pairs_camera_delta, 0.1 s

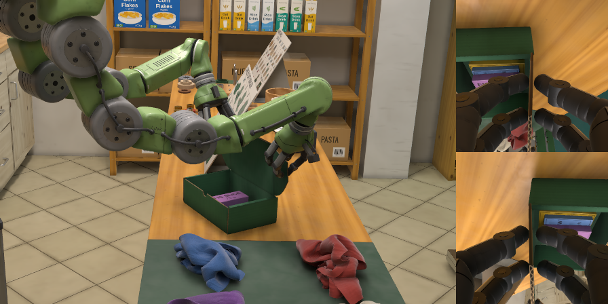R 134 37 1701, -23 65 73, -85 23 -48, 5, tips 19 -10 147, 18 12 146, -18 12 146, -18 -10 147. L -16 -47 1929, 31 95 -9, 85 -23 48, 4, tips 18 9 146, 18 -10 147, -18 -10 147, -18 10 147. Base. Camera 1592, 3 -94 -33

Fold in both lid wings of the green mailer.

R: grip=-5 thumb thumb_x=+0 thumb_y=+5 thumb_z=+0 index index_x=+0 index_y=-5 index_z=+0 middle middle_x=+0 middle_y=-5 middle_z=+0 ring ring_x=+0 ring_y=+5 ring_z=+0 | L: position x=+0 y=+0 z=+0 grip=-3 thumb thumb_x=+0 thumb_y=-4 thumb_z=+0 index index_x=+0 index_y=+6 index_z=+0 middle middle_x=+0 middle_y=+4 middle_z=+0 ring ring_x=+0 ring_y=-5 ring_z=+0 | base forward=+0 left=+0 turn_left=+0.0
